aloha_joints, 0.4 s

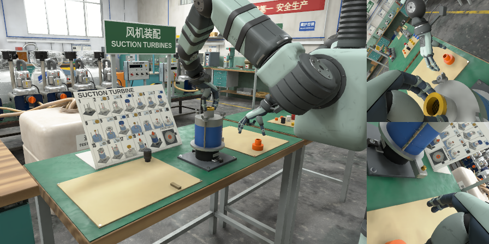R joints 128 55 29 129 24 21 -62, 438 -210 79, 1 -1 -100, 88 48 0, 81, tips 13 -11 103, 20 89 104, 5 90 105, -8 34 56. L joints 135 7 23 92 -19 -38 -67, 496 7 207, 0 0 -100, 1 100 0, 32, tips 13 -16 104, 20 -61 106, 5 -61 105, -8 -36 47. Torso joints 745. Base. Camera -164 769 416, 70 -67 -26, -69 -73 1
[2.353, 0.125, 0.406, 1.599, -0.339, -0.658, -1.164, 0.40, 0.013, -0.016, 0.104, 0.020, -0.061, 0.106, 0.005, -0.061, 0.105, -0.008, -0.036, 0.047, 2.237, 0.961, 0.503, 2.255, 0.410, 0.364, -1.089, 1.00, 0.013, -0.011, 0.103, 0.020, 0.089, 0.104, 0.005, 0.090, 0.105, -0.008, 0.034, 0.056, 0.745, 0.000, 0.000, 0.000]

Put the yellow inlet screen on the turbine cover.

[2.351, 0.124, 0.405, 1.599, -0.338, -0.658, -1.164, 0.22, 0.013, -0.021, 0.103, 0.020, -0.059, 0.105, 0.005, -0.060, 0.105, -0.008, -0.035, 0.048, 2.243, 0.980, 0.493, 2.259, 0.409, 0.362, -1.107, 0.91, 0.013, 0.000, 0.105, 0.020, 0.079, 0.105, 0.005, 0.084, 0.105, -0.008, 0.034, 0.055, 0.745, 0.000, 0.000, 0.000]
